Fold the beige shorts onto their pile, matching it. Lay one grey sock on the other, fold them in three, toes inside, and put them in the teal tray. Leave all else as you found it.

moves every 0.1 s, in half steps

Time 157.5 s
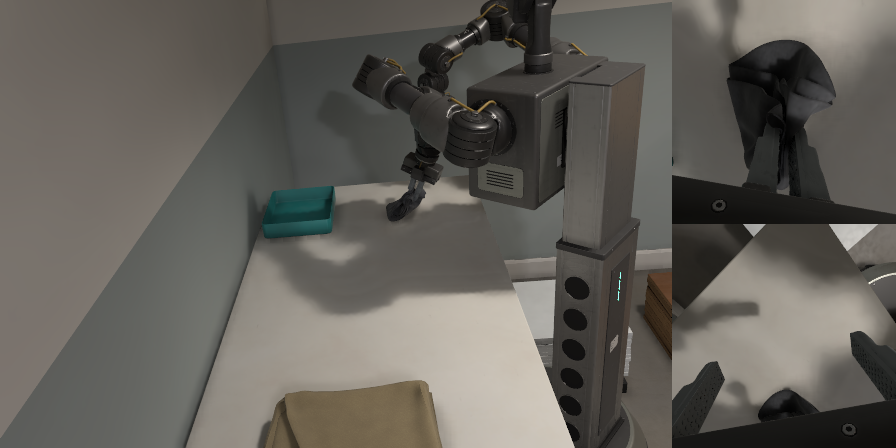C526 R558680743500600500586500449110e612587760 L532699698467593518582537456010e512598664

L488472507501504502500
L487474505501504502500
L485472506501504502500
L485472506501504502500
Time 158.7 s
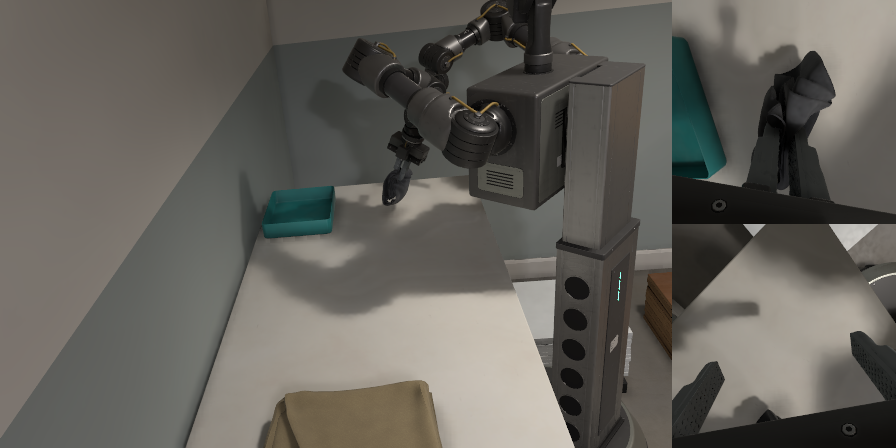C526 R558680743500600500586500449110e612587760 L522684703466591522577541451010e507587657

hold
L500500500501502502500
hold
hold
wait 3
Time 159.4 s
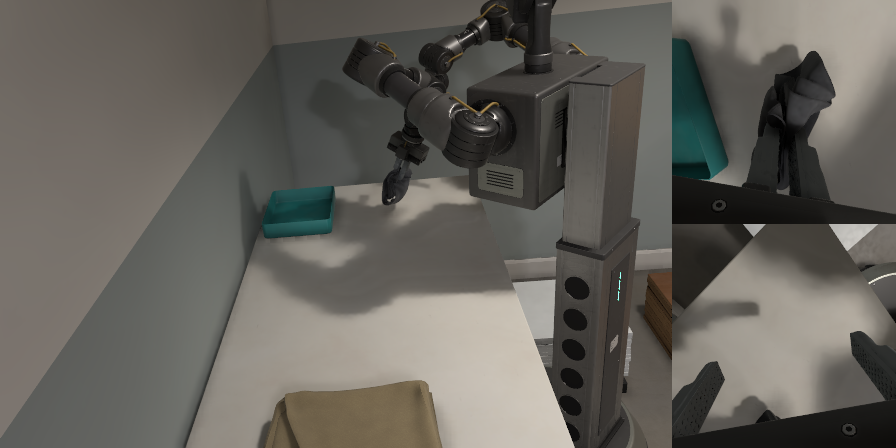C526 R558680743500600500586500449110e612587760 L522684703465591523576542451010e507586657

L496494500500502500500
L488488503500504500500
L479482503501508502500
L473478506501512502500
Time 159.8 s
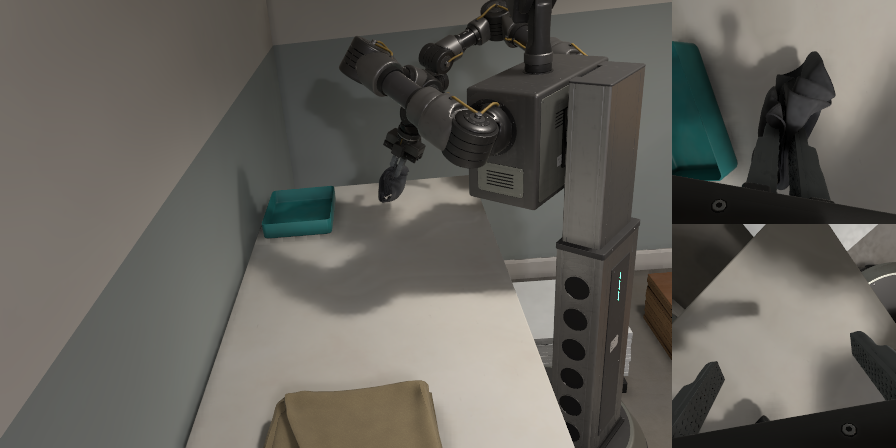C526 R558680743500600500586500449110e612587760 L519681703466591525574542448010e505585655

L467472507502514503500
L462468510502516503500
L458470511502516503500e477476467
L458474511502516503500
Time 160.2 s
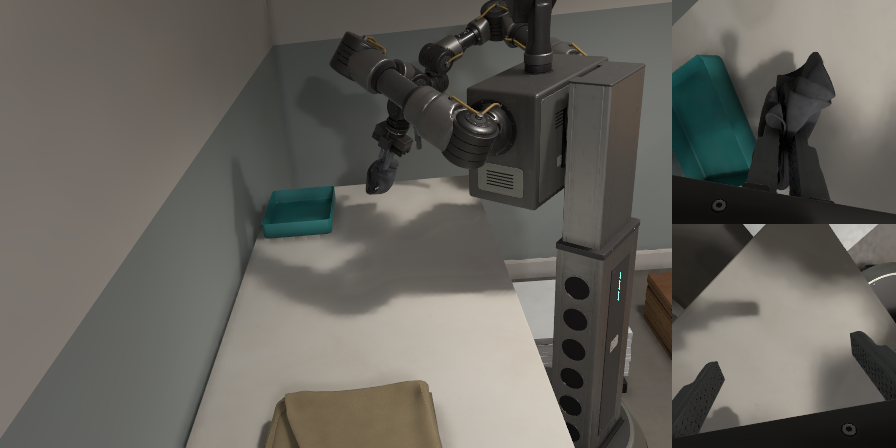C526 R558680743500600500586500449110e612587760 L512675705467590529568544441010e500580649

L457478513502518503500
L457482513502518503500
L454488512504516502500
L455492514504516502500
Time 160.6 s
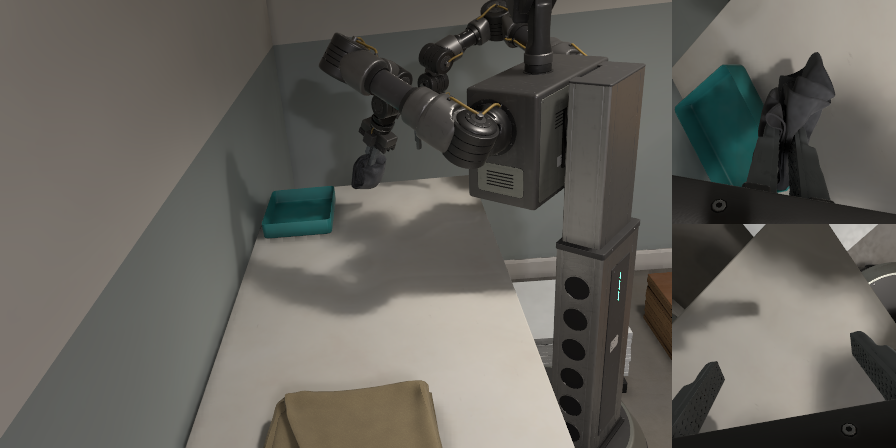C526 R558680743500600500586500449110e612587760 L502671708469588535559547434010e493579642

L455494514504516502500
L453496515504516502500
L453496515504514502500
L454494517504514502500
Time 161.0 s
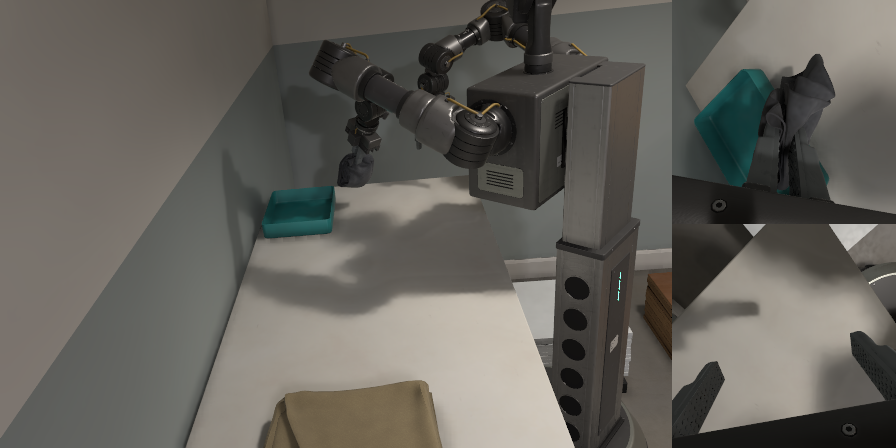C526 R558680743500600500586500449110e612587760 L492671712472587540551549429010e487581636

L453494518504516502500
L453496518502516503500
L453498518501516502500
L451498519503516501500
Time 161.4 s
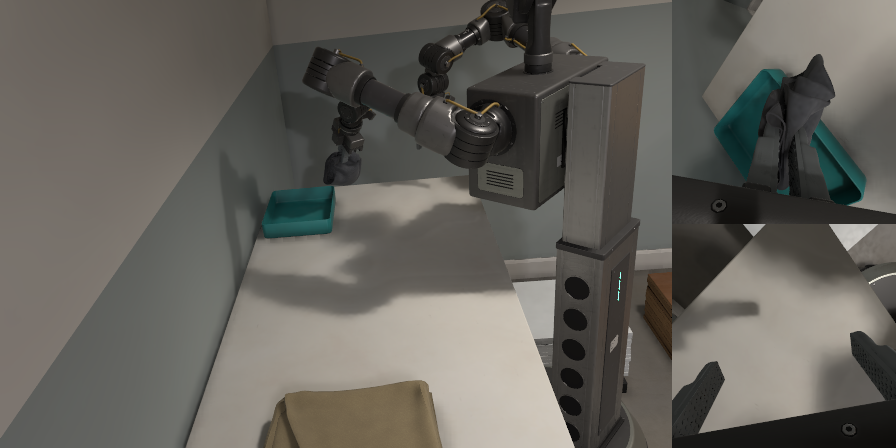C526 R558680743500600500586500449110e612587760 L481670717476586545541551424010e483584632

L451496519504516502500
L453496518504514502500
L454498517504514502500
L454498517504516502500
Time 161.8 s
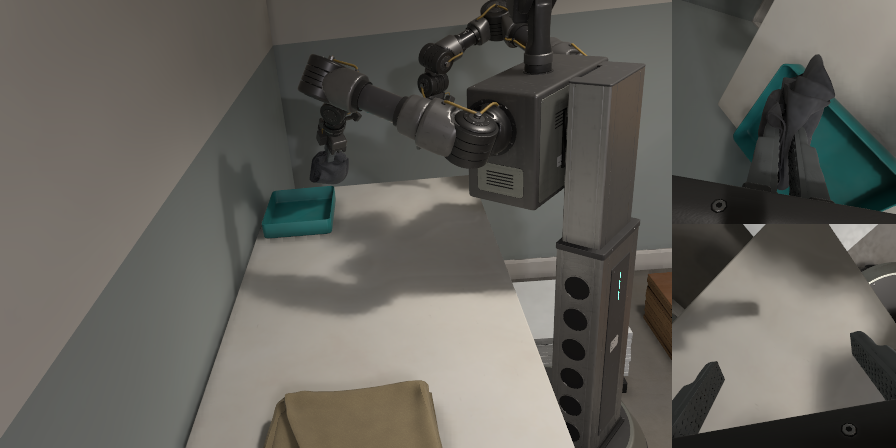C526 R558680743500600500586500449110e612587760 L471669721480585549531553421010e480587629

L451498519504516502500
L448500518504514502500
L446502519503514501500
L442504519503514501500
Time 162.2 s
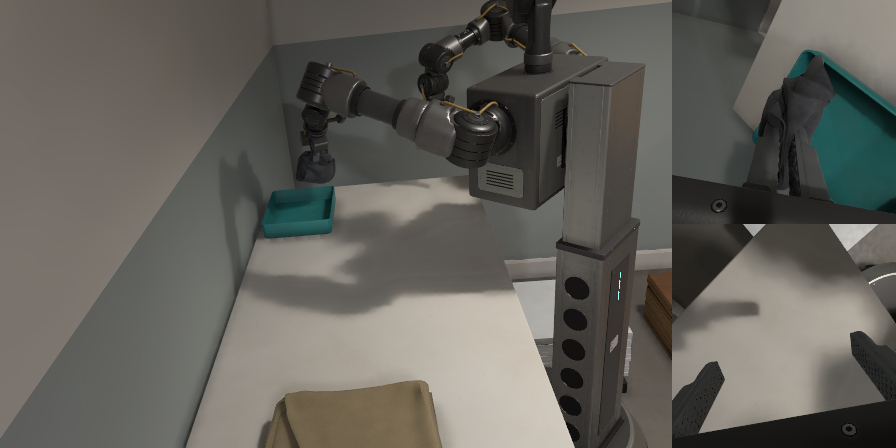C526 R558680743500600500586500449110e612587760 L459669725485584553523555420010e478591629

L443506521504514502500
L443508521504514502500
L448510518504516502500
L455512514505516501500
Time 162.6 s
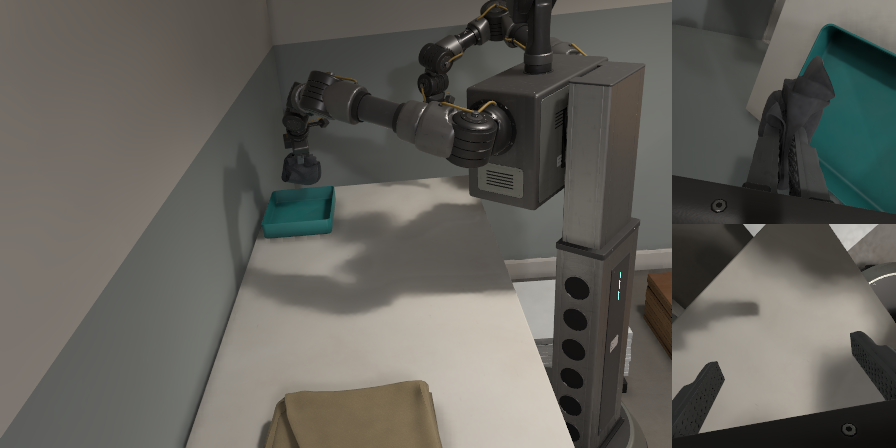C526 R558680743500600500586500449110e612587760 L448672729490582556513557419010e479598633

L468514512505514501500
L479518507503512501500
L491526505
L499534503501502502500
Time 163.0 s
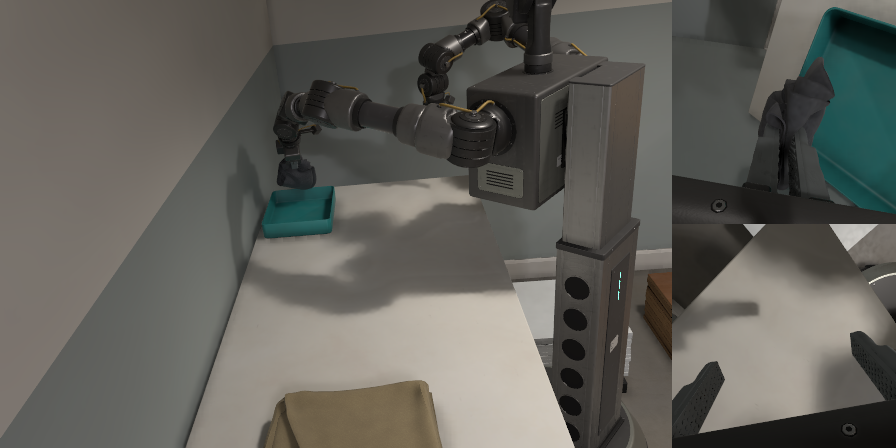C526 R558680743500600500586500449110e612587760 L444676731494581558508558419010e479604636

L502540499
L499538498
L499532498
L500524500
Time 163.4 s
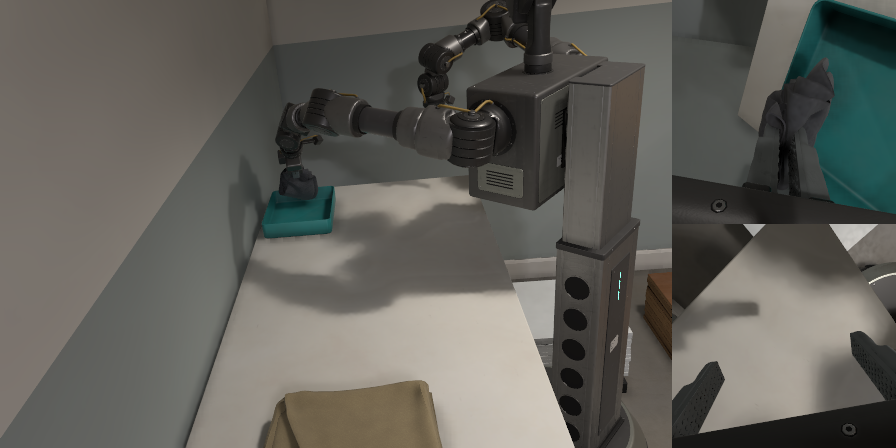C526 R558680743500600500586500449110e612587760 L444684731494581558508559419010e479609636

L502512499
L502504499
hold
hold
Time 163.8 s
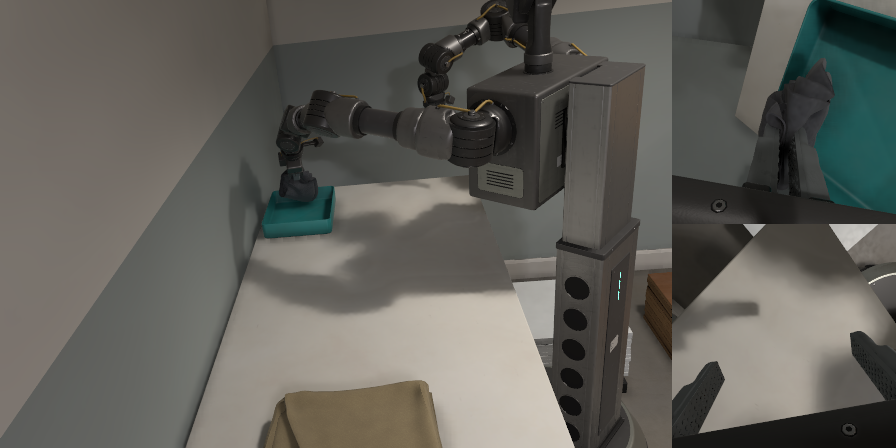C526 R558680743500600500586500449110e612587760 L444685731494581558508559419010e479610636

hold
hold
L500498500500502500500
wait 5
L501504497
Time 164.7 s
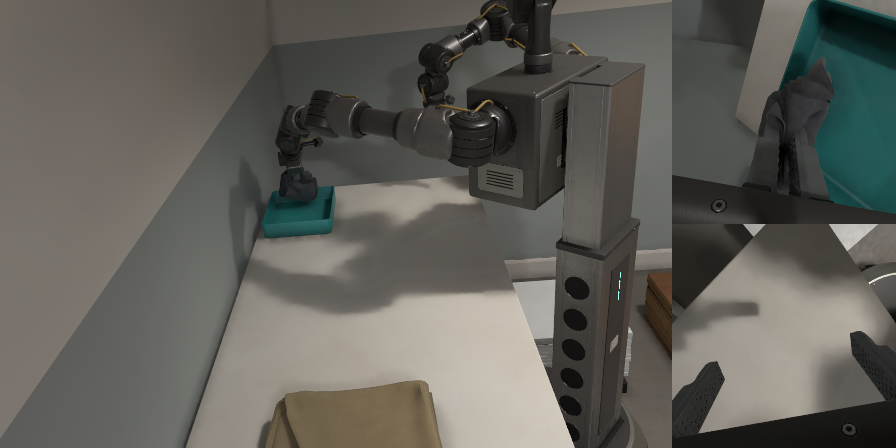C526 R558680743500600500586500449110e612587760 L444685731494581558507559419010e479610637

L500508493
L500512488
L499514487
L500516484
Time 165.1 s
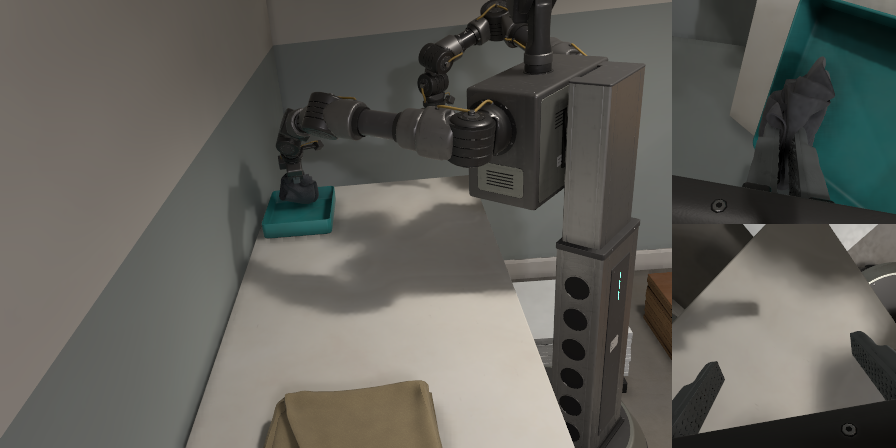C526 R558680743500600500586500449110e612587760 L444688729494581558507559419010e478611635

L502518483
L499518482
L499518482500502500500
L499518482
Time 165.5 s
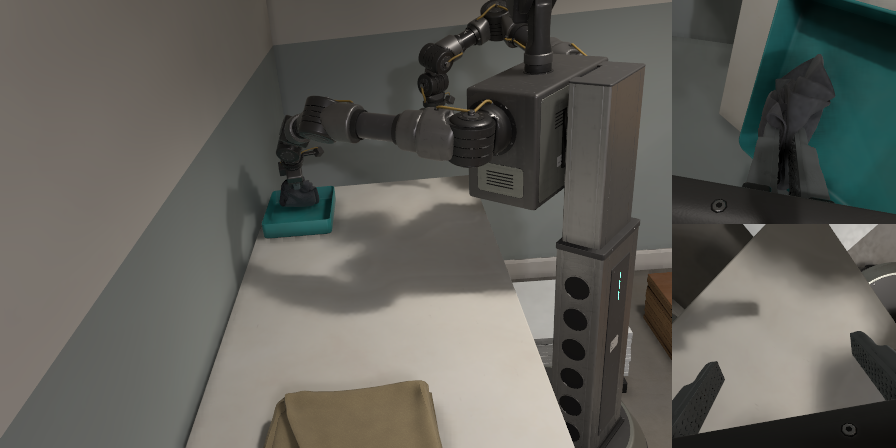C526 R558680743500600500586500449110e612587760 L443691726494581558507559419010e475612631

L501518481497502499500
L501518481
L499516482498500501500
L499516482498500501500
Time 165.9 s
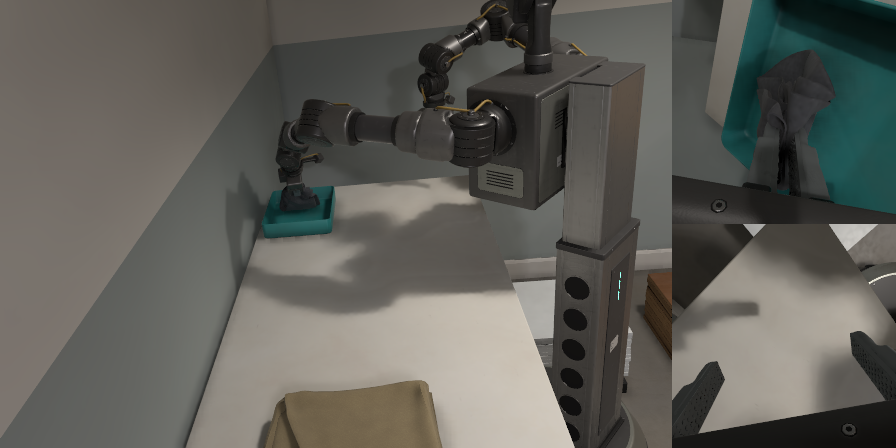C526 R558680743500600500586500449110e612587760 L443696721495582557507557418010e474614629

L501516481497500499500
L500516479
L501516481
L499516482498502501500
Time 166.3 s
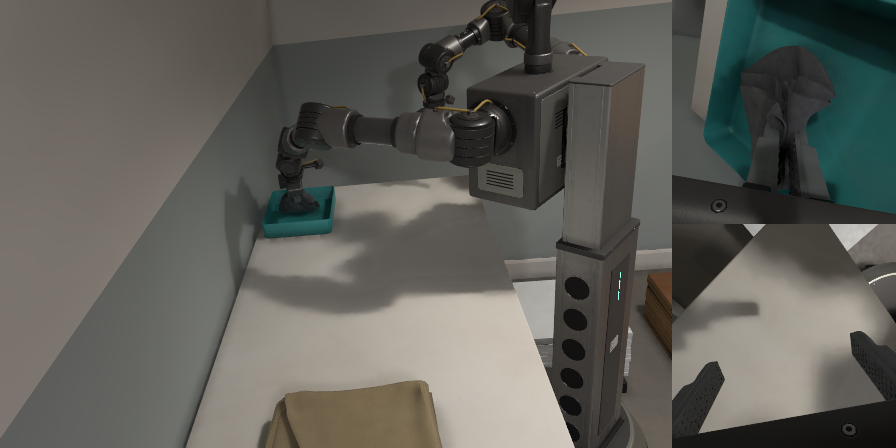C526 R558680743500600500586500449110e612587760 L443699717495583556508556418010e472615626

L500516479496502500500
L500516479495500499500
L500516479496500500500
L500516479496500500500
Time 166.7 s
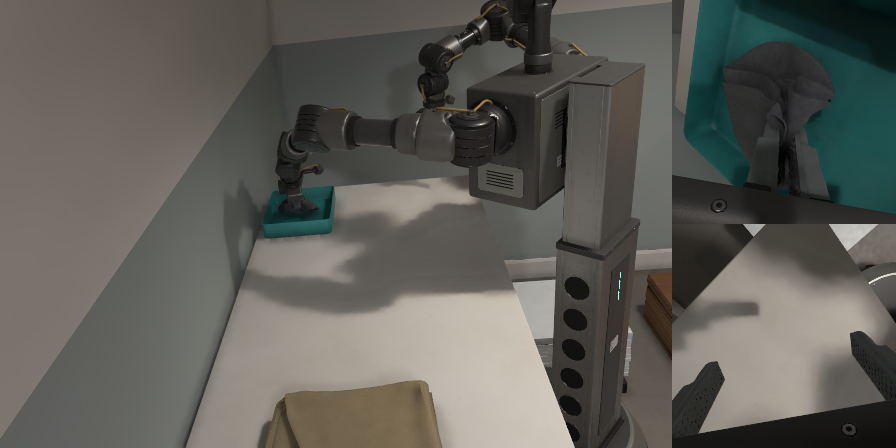C526 R558680743500600500586500449110e612587760 L443702713496584554508554416010e471615624

L500514479496500500500
L500512484496502500500
L500508488496500500510
L500504493495500499500
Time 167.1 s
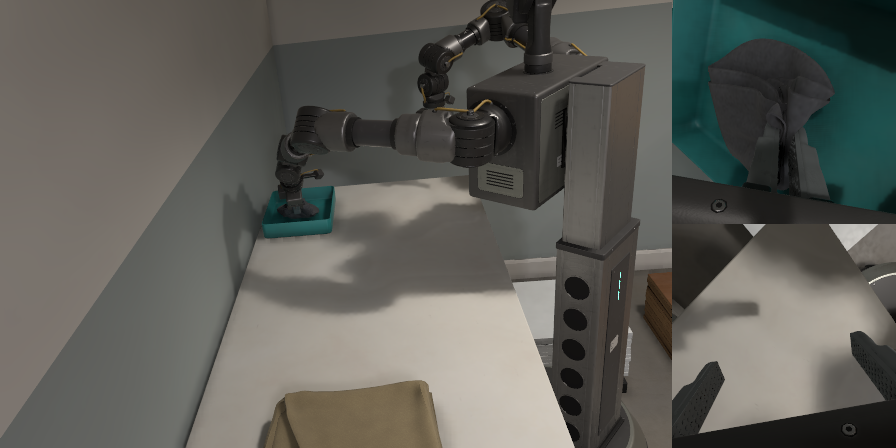C526 R558680743500600500586500449110e612587760 L443705710496586551508552415010e471616623

L500498496493500500519
L501496497493500500500
L499498498496500500510
L499500498496500500500
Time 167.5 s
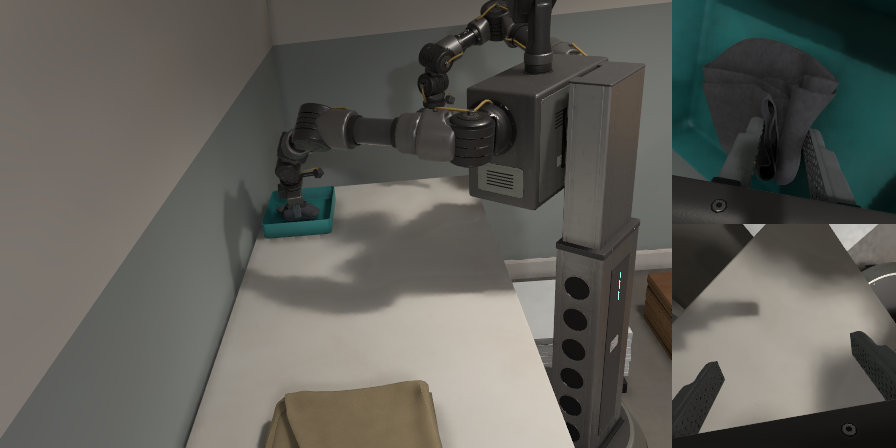C526 R558680743500600500586500449110e612587760 L443705709496588547508547412039e472615625

L501498497496500500509
L501498497496500500500
L501498497495500499507
hold
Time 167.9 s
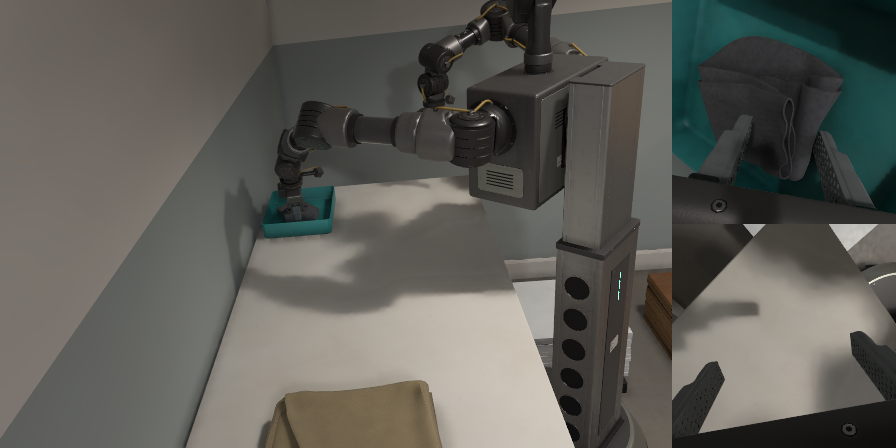C526 R558680743500600500586500449110e612587760 L443705708496590544508544411055e473614627

L499498498497500499500
hold
hold
hold
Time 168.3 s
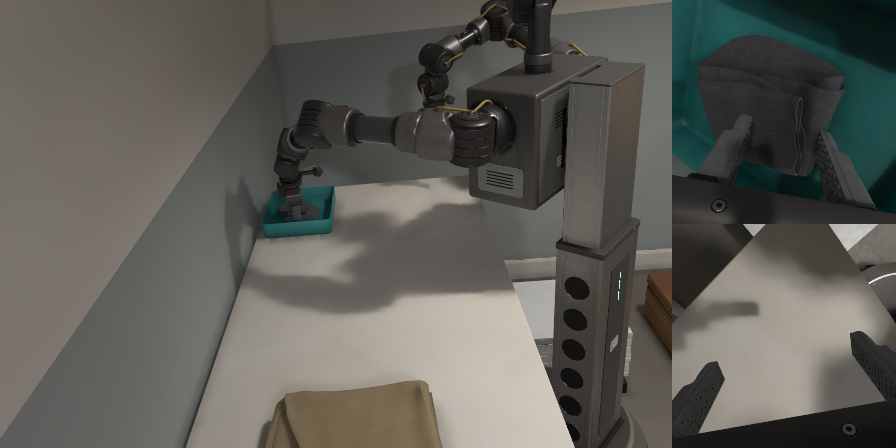C526 R558680743500600500586500449110e612587760 L442705708496590543509543410055e473614628

hold
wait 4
L501492495
L502484487498500501500
L500472479
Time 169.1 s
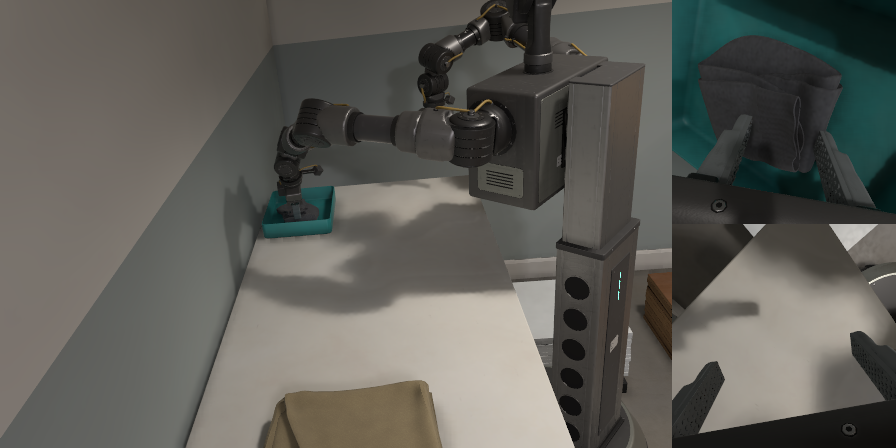C526 R558681743500600500586500449110e612587760 L443704707496590543508543410055e473612626

L499462475497500499507
L499452478496500500500
L499448482496500500510
L499448482495500499500
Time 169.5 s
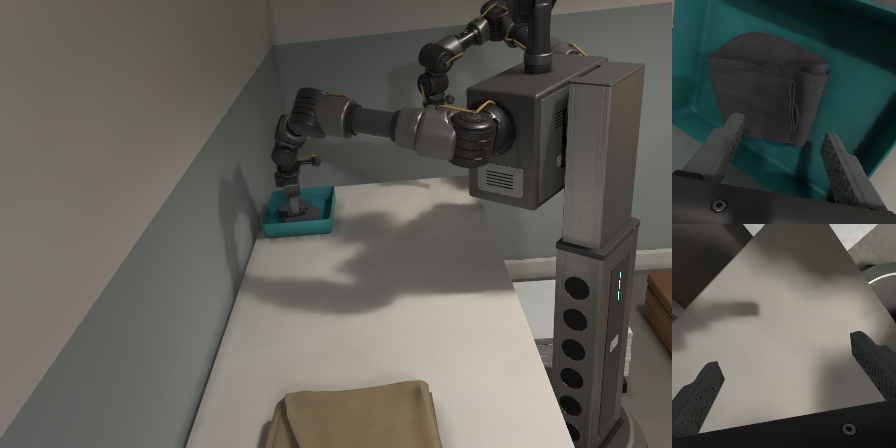C526 R558680743500600500586500449110e612587760 L442694702496591540508541409067e471603622

L501450481495500499505
L501456478493500500500
L503462477493496500505
L507466475492494498500
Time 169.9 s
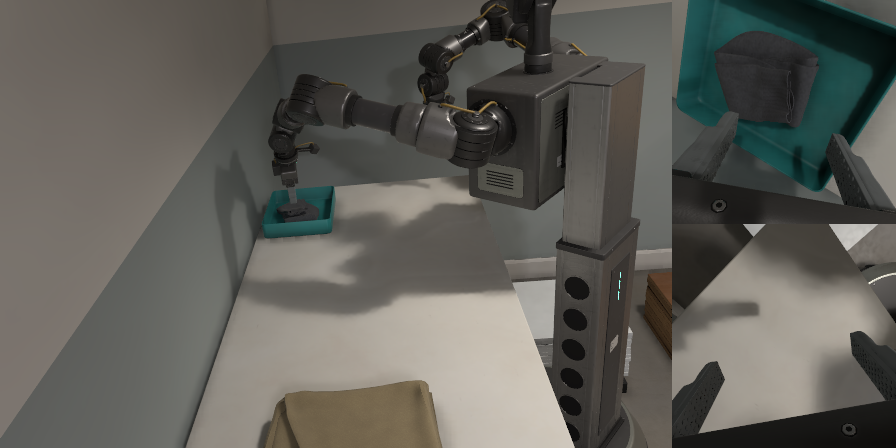C526 R558680743500600500586500449110e612587760 L443684698496593536510536407077e472595619

L510468473492492498504
L514470471494492497500
L518470471495492499505
L523472471492490498500
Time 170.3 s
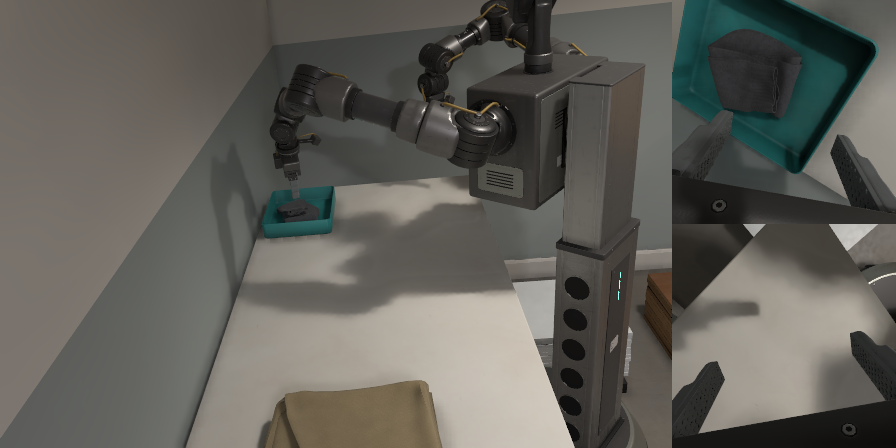C526 R558680743500600500586500449110e612587760 L445678692496595532515532407086e472589615

L526472469492490498504
L532472468492492498500
L536474466492492498505
L537476465492492498500
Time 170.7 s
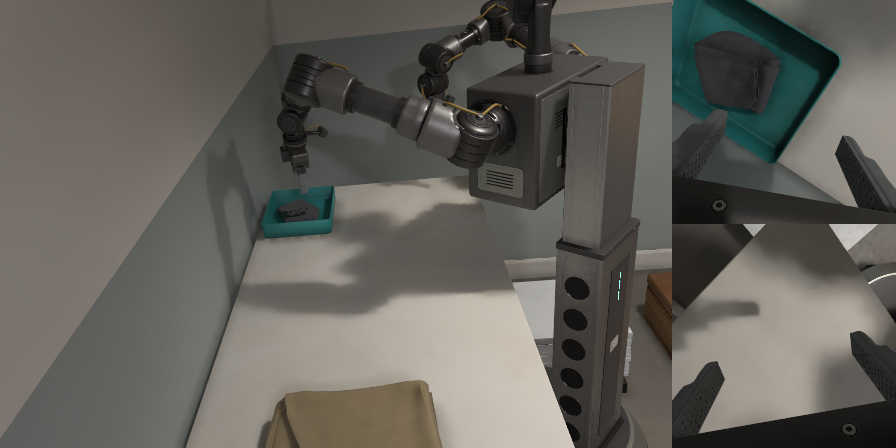C526 R558680743500600500586500449110e612587760 L451672686494596526522527406095e473582610

L539478464492490498504
L545482462492490498500e496490472
L550482462494492497505e494496469
L551486459494492497500
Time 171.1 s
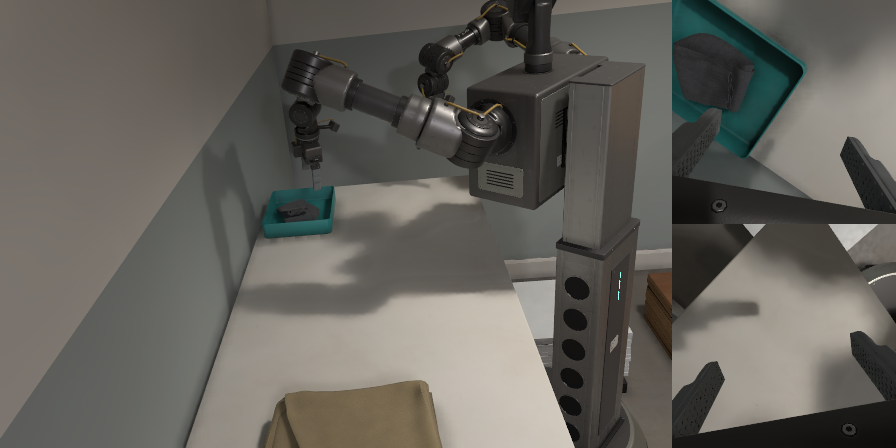C526 R558680743500600500586500449110e612587760 L461667676494598520529521407104e472579604

L552488458492492498504
L555490459492492498500
L554494462492492498500
L542498469495494499500
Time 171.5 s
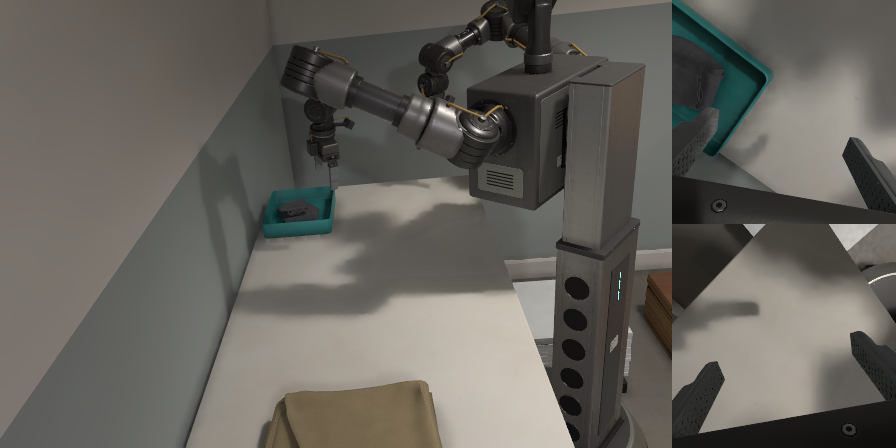C526 R558680743500600500586500449110e612587760 L471665668494599515535516408108e473575600

L529500479496496498500
L515500489
hold
hold
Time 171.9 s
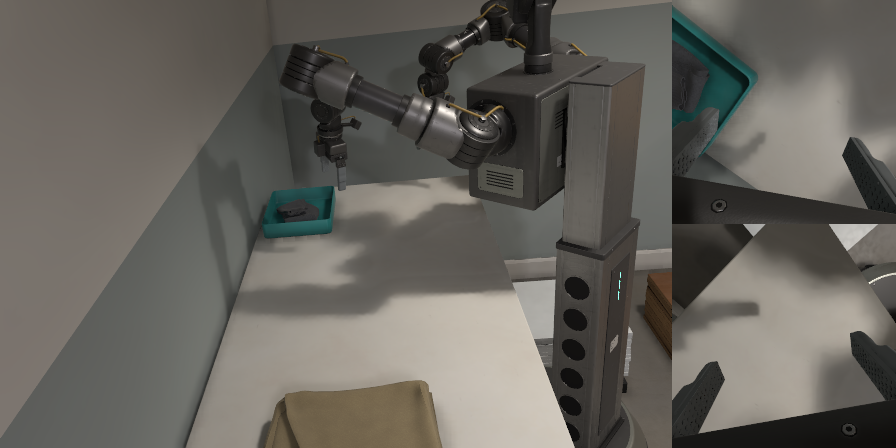C526 R558680743500600500586500449110e612587760 L477665664494599513537514408108e473575598

hold
hold
hold
hold
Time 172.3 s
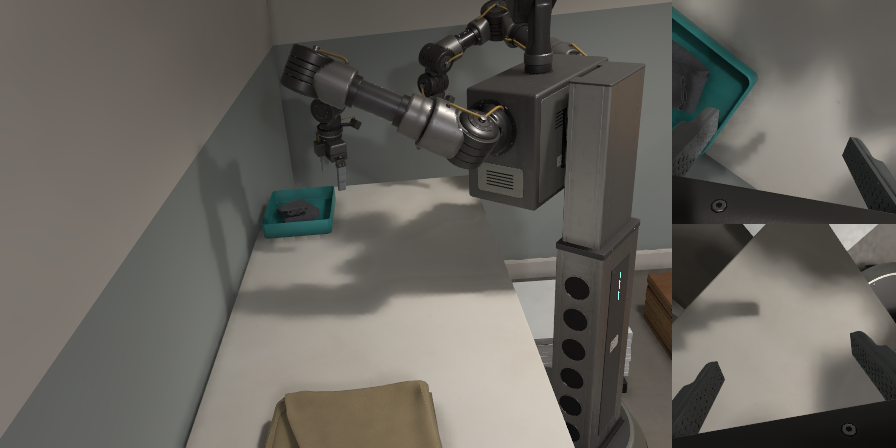C526 R558680743500600500586500449110e612587760 L477665665495599513537514408108e473575598

hold
hold
hold
hold
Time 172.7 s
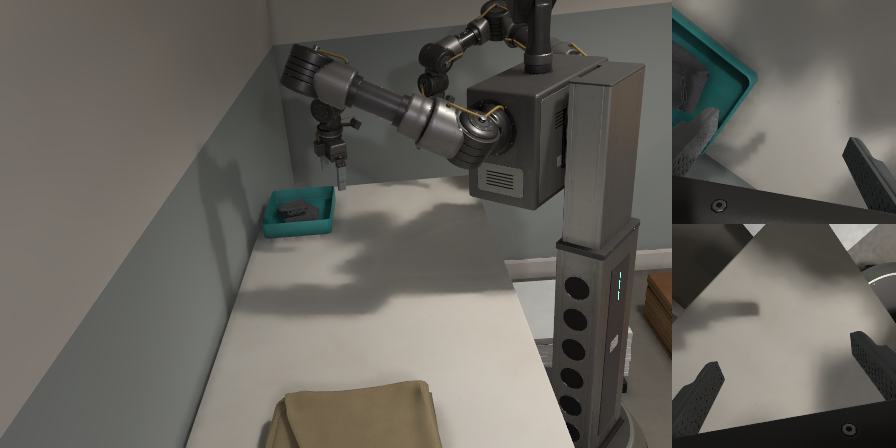C526 R558680743500600500586500449110e612587760 L477665665495599513537514408108e473575598

done
